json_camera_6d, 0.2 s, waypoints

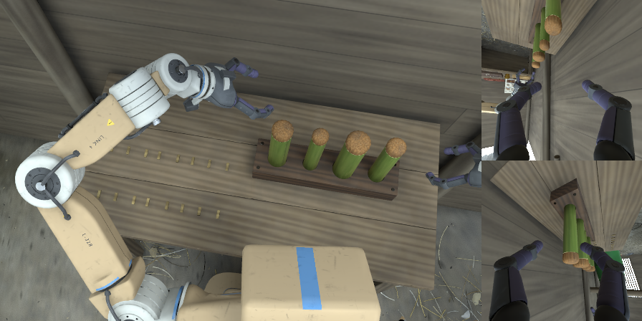R 462 7 1156, -49 -10 86, -64 72 -28, 61, tips 0 -39 146, 0 39 146. L 38 -140 1007, 70 0 72, -34 -88 33, 67, tips 0 42 146, 0 -41 146. Base. Camera 2091, 0 -35 -94
{"right": {"position": [0.462, 0.007, 1.156], "rotation": [0.594, 0.687, 0.418, -0.635, 0.720, -0.281], "gripper": 0.061, "thumb": [0.000, -0.039, 0.146], "index": [0.000, 0.039, 0.146]}, "left": {"position": [0.038, -0.140, 1.007], "rotation": [-0.630, 0.475, 0.614, -0.344, -0.880, 0.328], "gripper": 0.067, "thumb": [0.000, 0.042, 0.146], "index": [0.000, -0.041, 0.146]}, "base": [0.000, 0.000, 0.000]}

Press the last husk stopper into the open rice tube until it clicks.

{"right": {"position": [0.510, 0.016, 1.175], "rotation": [0.596, 0.689, 0.413, -0.635, 0.719, -0.281], "gripper": 0.062, "thumb": [0.000, -0.039, 0.146], "index": [0.000, 0.040, 0.147]}, "left": {"position": [0.039, -0.140, 1.008], "rotation": [-0.630, 0.475, 0.614, -0.344, -0.880, 0.328], "gripper": 0.067, "thumb": [0.000, 0.042, 0.145], "index": [0.000, -0.042, 0.146]}, "base": [0.000, 0.000, 0.000]}
